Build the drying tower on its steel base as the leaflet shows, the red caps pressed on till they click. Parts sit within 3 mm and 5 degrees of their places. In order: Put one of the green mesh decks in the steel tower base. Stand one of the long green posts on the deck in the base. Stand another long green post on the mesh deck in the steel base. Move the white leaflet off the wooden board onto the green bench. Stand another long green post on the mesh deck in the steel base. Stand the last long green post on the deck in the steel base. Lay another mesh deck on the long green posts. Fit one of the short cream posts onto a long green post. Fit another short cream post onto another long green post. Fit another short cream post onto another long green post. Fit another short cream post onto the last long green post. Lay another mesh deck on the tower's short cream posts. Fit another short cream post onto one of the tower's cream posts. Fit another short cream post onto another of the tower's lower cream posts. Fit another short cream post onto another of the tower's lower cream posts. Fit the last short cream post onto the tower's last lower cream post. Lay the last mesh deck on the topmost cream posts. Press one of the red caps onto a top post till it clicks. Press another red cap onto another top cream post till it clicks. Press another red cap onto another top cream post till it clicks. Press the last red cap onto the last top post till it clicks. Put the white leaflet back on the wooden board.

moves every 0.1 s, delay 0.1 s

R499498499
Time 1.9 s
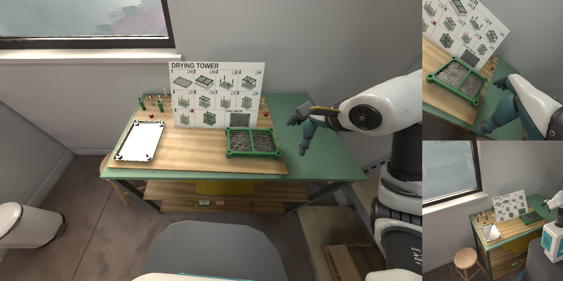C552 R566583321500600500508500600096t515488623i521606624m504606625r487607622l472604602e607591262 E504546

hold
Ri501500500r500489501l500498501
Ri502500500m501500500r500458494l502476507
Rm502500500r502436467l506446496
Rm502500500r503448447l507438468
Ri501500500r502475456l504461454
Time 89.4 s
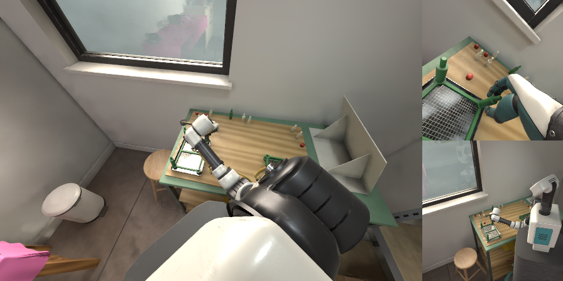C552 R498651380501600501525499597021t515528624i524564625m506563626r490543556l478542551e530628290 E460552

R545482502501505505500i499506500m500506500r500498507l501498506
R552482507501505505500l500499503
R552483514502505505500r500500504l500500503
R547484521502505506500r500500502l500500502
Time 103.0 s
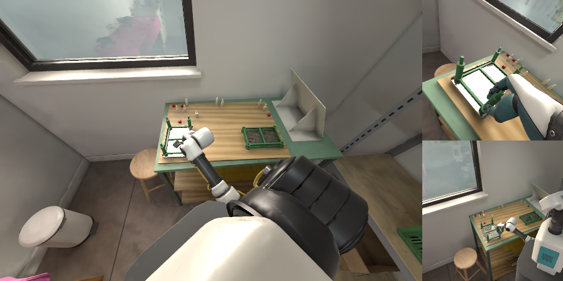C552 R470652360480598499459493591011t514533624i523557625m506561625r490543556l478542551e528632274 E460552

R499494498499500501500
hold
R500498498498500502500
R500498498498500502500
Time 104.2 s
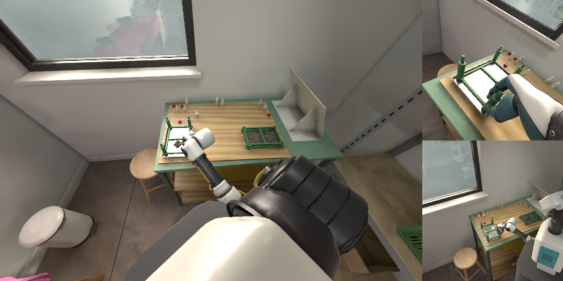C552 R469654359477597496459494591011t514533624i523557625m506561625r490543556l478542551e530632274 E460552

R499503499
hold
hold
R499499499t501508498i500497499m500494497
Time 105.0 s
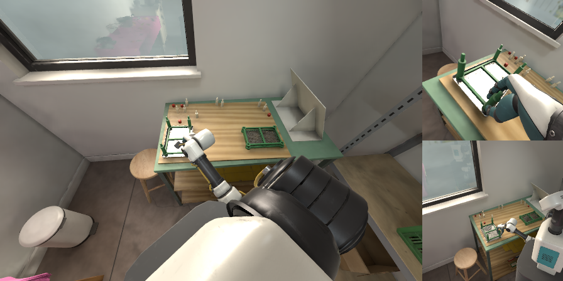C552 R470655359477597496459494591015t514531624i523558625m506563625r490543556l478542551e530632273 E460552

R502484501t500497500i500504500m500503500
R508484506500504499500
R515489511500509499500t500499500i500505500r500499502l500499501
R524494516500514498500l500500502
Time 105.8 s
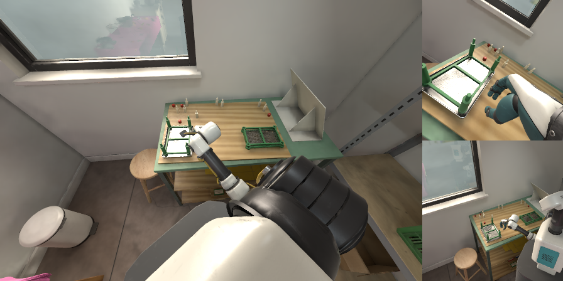C552 R484649369480598501486496599023t515528624i523566625m506566625r490541561l478541554e537631280 E460552

R538498522500520497500r500500502l500500503
R539498522500521497500r500500502l500500502
R539498520500520497500r500500502
R541498519499520497500r500500502
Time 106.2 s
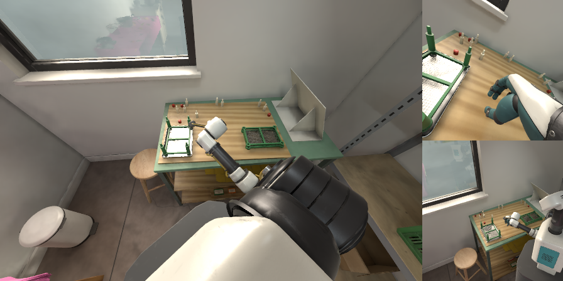C552 R500649379485599506514496599023t515528624i523566625m506566625r490541563l478540558e547628287 E460552

R541498517499520497500r500500502l501500501
R541499515499521497500r500500502
R540499513499520498500
R540499511499520498500
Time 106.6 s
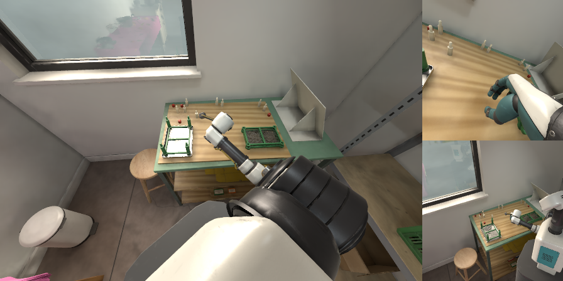C552 R517649385490599508541497591023t515528624i523566625m506566625r490541566l479539559e556623294 E460552

R541499509498520498500
R540499506498520498500
R540499504498520498500
R539499502498520498500
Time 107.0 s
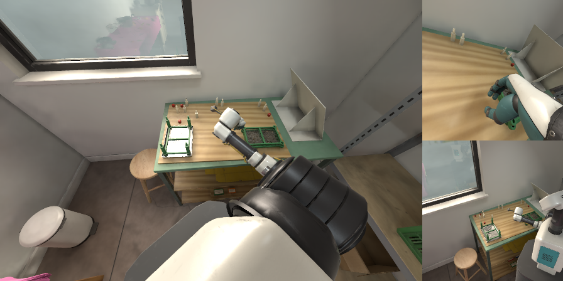C552 R534649389494600508565498576023t515528624i523566625m506566625r490541566l479539559e564617299 E460552

R539499500498520498500
R539500498498521498500
R539500498498520498500
R538499498498520499500
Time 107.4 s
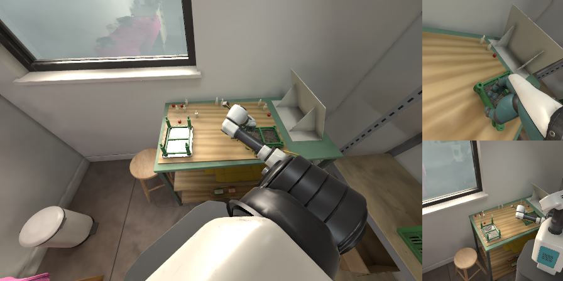C552 R550650389498600506584498555023t515528624i523566625m506566625r490541566l479539559e572610302 E460552

R539499498497520499500
R538500499497520499500
R538501500497520499500
R535502501498520500500
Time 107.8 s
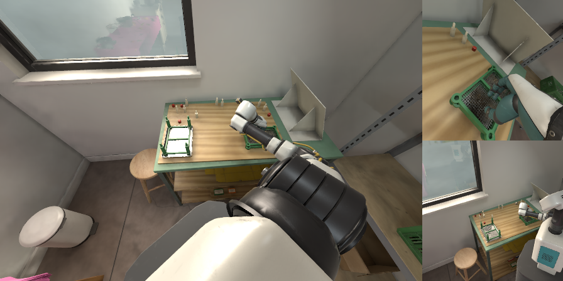C552 R566651388500600503596499529023t515528624i523566625m506566625r490541566l479539559e578603306 E460552

R532503502498519500500
R526504502498514500500
R518505502499508499500
R509503500
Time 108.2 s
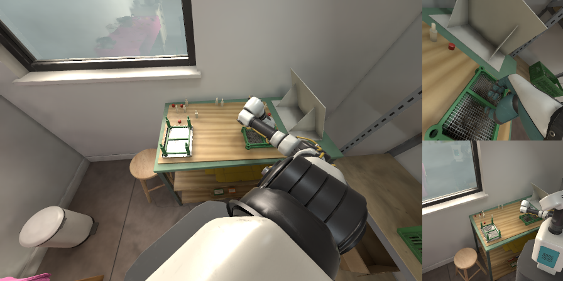C552 R578653389500600500600500507023t515528624i523566625m506566625r490541566l479539559e579599310 E460552

R503501499500501500500
R500498499
hold
hold
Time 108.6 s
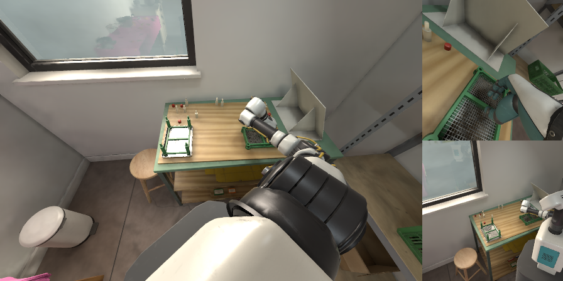C552 R580654389500600500600500505023t515528624i523566625m506566625r490541566l479539559e579599310 E460552

R499507499
R498515499
R498518499
R498514500t500503501i500496501m500495500
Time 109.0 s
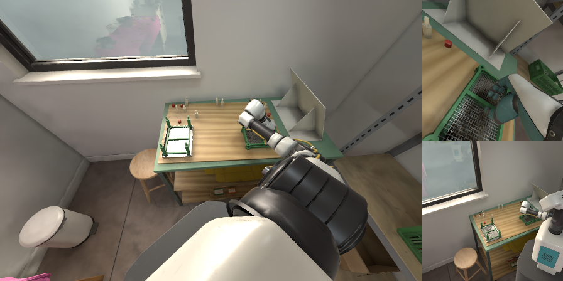C552 R580658389500600499600500505023t515528624i523566625m506566625r490541566l479539559e577601310 E460552

R499509499
R499505499t500504500i500495500m500495500
Rt500505500i500493500m500494500
Rt500506500i500493500m500495500
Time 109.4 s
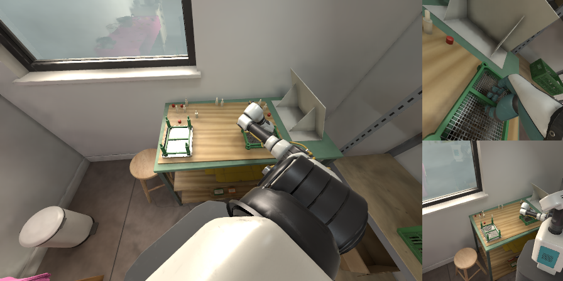C552 R580661390500600500600500505016t515530625i523561626m506561626r490541566l479539559e574604309 E460552

Ri500494500m500494500
Rt500506499i500499499m500501499
Rt500503499i500496499m500498499
Rt501507498i499495498m500496498r500500499l500500499
Rt501508497i499493498r500500497l500500497
hold
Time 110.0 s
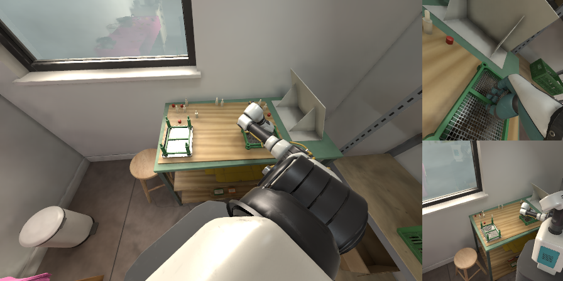C552 R580661390500600500600500505007t515535625i524556626m506557625r490541566l479539559e574604309 E460552

Rt501508498r500500497
R498496499r500500497l501501498
R496489499
R489483500500498500500r500500497l500501498
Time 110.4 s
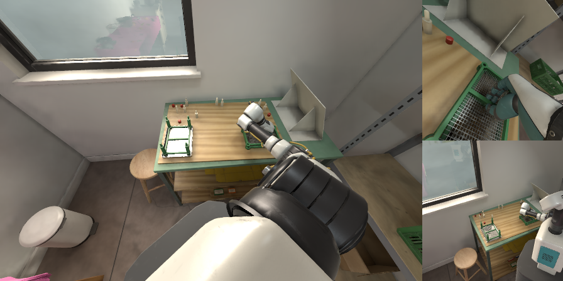C552 R580661390500600500600500505006t515535624i524556626m507556625r490541562l479540556e574604309 E460552

R477482500500492500500
R464482500500486500500r500501497l500500498
R452482500500482500500
R445481501500480500500
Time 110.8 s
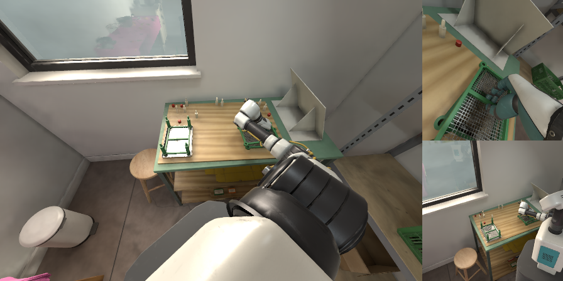C552 R571655390500600500599500515006t515535625i524555626m507556625r490541559l479541554e573604309 E460552

R441481501500480500500
R441481501500480500500
R441480501500480500500r499501499l500501499
R442479501500480500500
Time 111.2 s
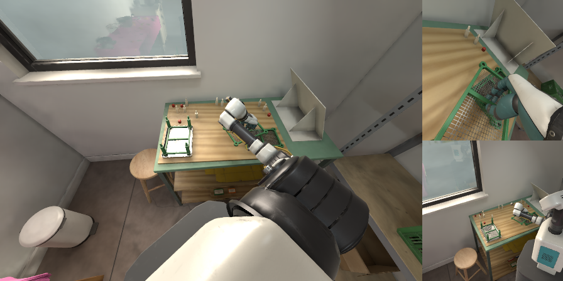C552 R549648390500600500591500541006t515535625i524555626m507556625r490541558l479540553e562613308 E460552

R442479501500480500500
R442479500500480500500
R442478499500480500500
R443478497500480501500
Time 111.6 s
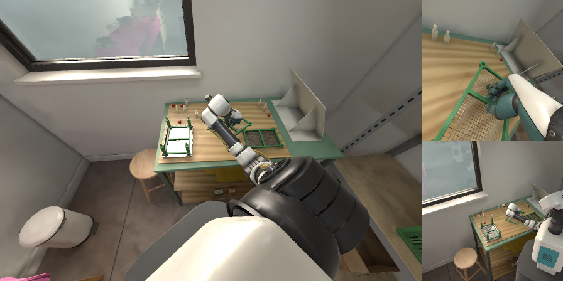C552 R526640391501600500576500565006t515535625i524555626m507556625r490542557l478541552e543619308 E460552

R443479496500479501500
R443481495500479500500
R443484495500479500500
R442487493500479500500
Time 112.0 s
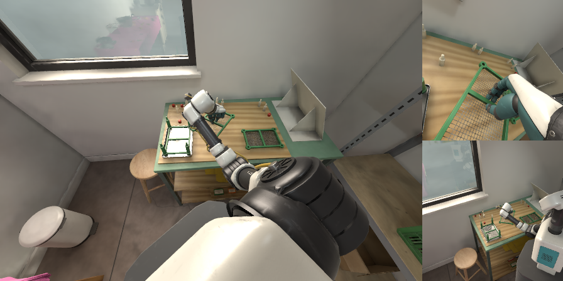C552 R503632391501600500554500584006t515535625i524555626m507556625r489542557l478541552e524620306 E460552

R442490492500479501500
R441495491500480501500
R441500490500480501500t502509498
R442505490501479500500
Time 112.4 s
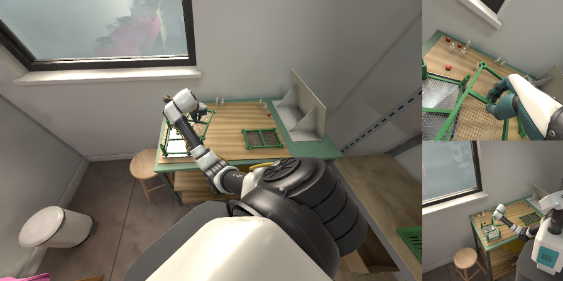C552 R480629388501600499528500596006t515535625i524555626m507556625r489542557l478541552e507618303 E460552

R444509490501479500500
R453512491500483501500
R467514493500489501500
R481511496500495501500
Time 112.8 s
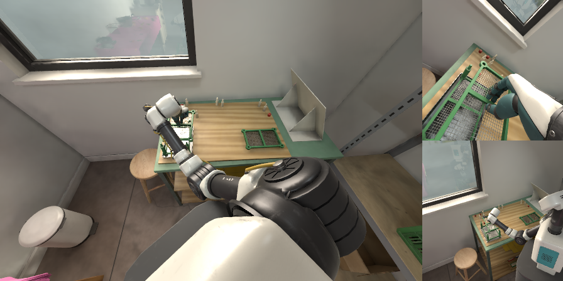C552 R458633385501600500501500600006t515535625i524555626m507556625r489542557l478541552e495615297 E460552

R493506498
R498500499
hold
hold
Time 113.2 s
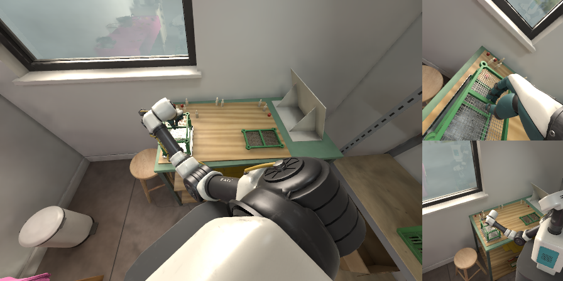C552 R453637385500600500496500600006t515535625i524555626m507556625r489542557l478541552e493615296 E460552

hold
hold
R501498498
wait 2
R500497499
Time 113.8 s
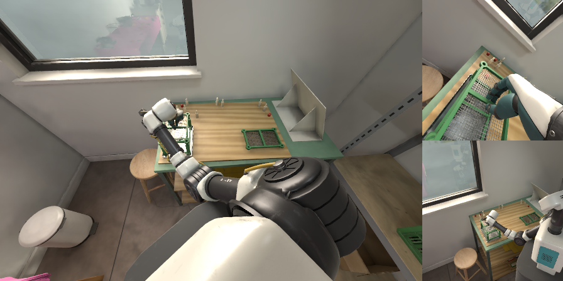C552 R453636384500600500496500600006t515535625i524555626m507556625r489542557l478541552e493615296 E460552

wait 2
R500498499500500499500
R500499499499501499500
R500499499499502499500
R500499500499502499500
hold
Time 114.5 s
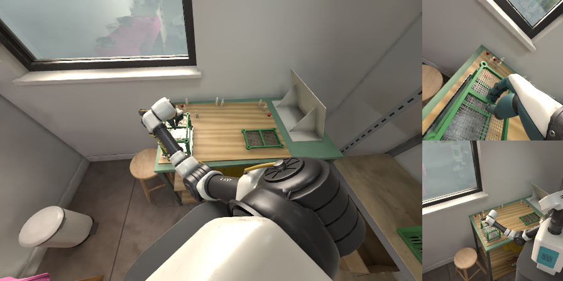C552 R453637385501600499498501600006t515535625i524555626m507556625r489542557l478541552e493615296 E460552

R500498499
Rt503509497i499496499
hold
hold
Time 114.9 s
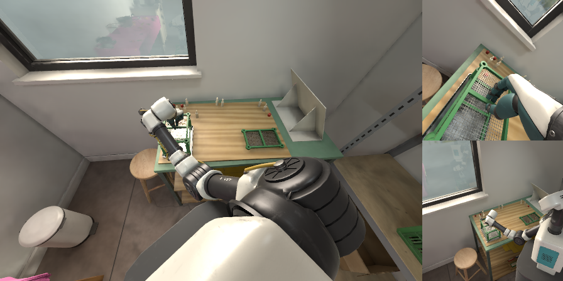C552 R453637385502600498499502600006t515535625i524556626m507556625r489542557l478541552e492614297 E460552

hold
R500498498499500500500
R499500498
R500502498
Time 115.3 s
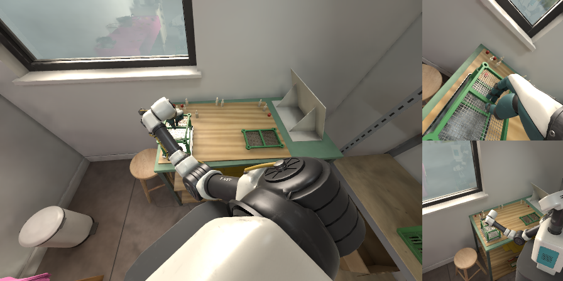C552 R453637385502600498499502600006t516535625i524556626m507556625r489542557l478541552e492614297 E460552

R500504498
R500504499
R500506498t500509497i499494498
R500498498
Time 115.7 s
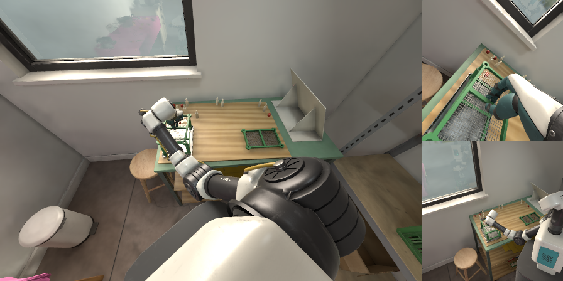C552 R453638385502600498499502600006t516535625i524556626m507556625r489542557l478541552e492614297 E460552

hold
hold
hold
hold
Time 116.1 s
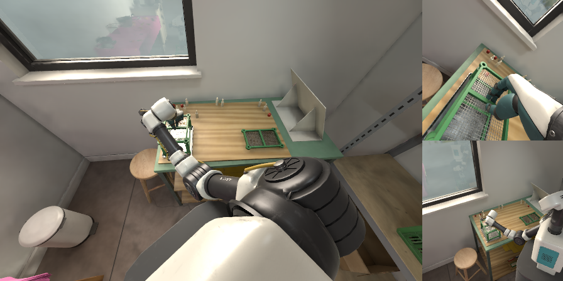C552 R453638385502600497499503600006t515535624i524556626m507556625r489542557l478541552e493614297 E460552

hold
R500495499
R500494499
R500494499501500500500
